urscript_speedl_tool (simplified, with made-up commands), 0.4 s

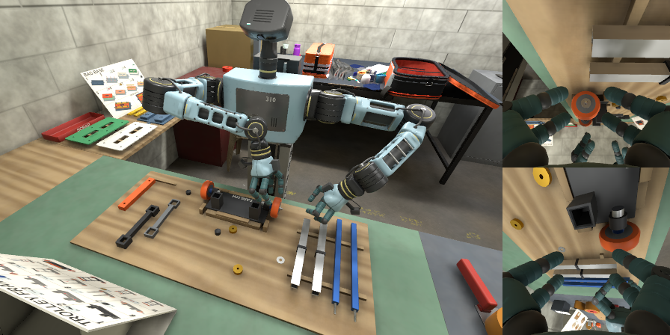R 72 518 562, 23 92 -33, 54 16 83, 57, tips 19 -34 119, 19 40 125, -19 40 125, -19 -39 124. L 210 575 564, -58 79 19, -31 0 -95, 39, tips 19 27 112, 19 -27 112, -19 -27 112, -19 27 112. Base. Camera 652, 1 58 81, 100 -3 0

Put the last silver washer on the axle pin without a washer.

right: speedl(in_tool([-0.059, -0.042, 0.034, -0.26, -0.19, 1.44]), a=5)
right: rq_move(183)
right: set_thumb([0.000, 0.011, -0.008])
right: set_index([0.000, -0.026, -0.020])
right: set_middle([0.000, -0.026, -0.020])
right: set_ring([0.000, 0.022, -0.015])
left: speedl(in_tool([0.000, 0.000, 0.000, 0.00, 0.00, 0.00]), a=5)
left: rq_move(167)
left: set_thumb([0.000, 0.000, 0.000])
left: set_index([0.000, 0.000, 0.000])
left: set_middle([0.000, 0.000, 0.000])
left: set_ring([0.000, 0.000, 0.000])
set_base([0.000, 0.000, 0.000])
